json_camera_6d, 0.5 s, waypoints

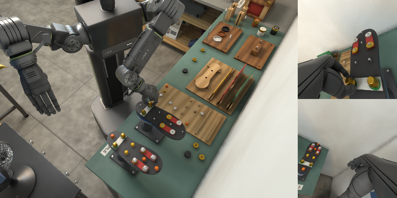R -293 -5 645, -2 55 83, 52 71 -46, 81, tips 13 -10 103, 18 89 104, 3 90 105, -11 90 102, -24 88 86. L 8 21 965, -1 55 83, -100 -4 1, 6, tips 13 -25 104, 13 -51 105, 5 -37 61, -8 -34 54, -18 -33 49. Base. Camera 1015, 2 -55 -83
{"right": {"position": [-0.293, -0.005, 0.645], "rotation": [0.851, -0.429, 0.301, 0.524, 0.715, -0.463], "gripper": 0.081, "thumb": [0.013, -0.010, 0.103], "index": [0.018, 0.089, 0.104], "middle": [0.003, 0.090, 0.105], "ring": [-0.011, 0.090, 0.102], "little": [-0.024, 0.088, 0.086]}, "left": {"position": [0.008, 0.021, 0.965], "rotation": [-0.044, 0.831, -0.554, -0.999, -0.044, 0.014], "gripper": 0.006, "thumb": [0.013, -0.025, 0.104], "index": [0.013, -0.051, 0.105], "middle": [0.005, -0.037, 0.061], "ring": [-0.008, -0.034, 0.054], "little": [-0.018, -0.033, 0.049]}, "base": [0.000, 0.000, 0.000]}

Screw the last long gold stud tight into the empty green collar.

{"right": {"position": [-0.293, -0.004, 0.645], "rotation": [0.852, -0.430, 0.300, 0.524, 0.715, -0.463], "gripper": 0.081, "thumb": [0.013, -0.010, 0.103], "index": [0.018, 0.089, 0.104], "middle": [0.003, 0.090, 0.105], "ring": [-0.011, 0.090, 0.102], "little": [-0.024, 0.088, 0.086]}, "left": {"position": [0.007, 0.021, 0.965], "rotation": [-0.559, 0.688, -0.463, -0.829, -0.470, 0.302], "gripper": 0.000, "thumb": [0.014, -0.039, 0.099], "index": [0.015, -0.037, 0.100], "middle": [0.005, -0.037, 0.056], "ring": [-0.008, -0.034, 0.050], "little": [-0.017, -0.033, 0.046]}, "base": [0.000, 0.000, 0.000]}
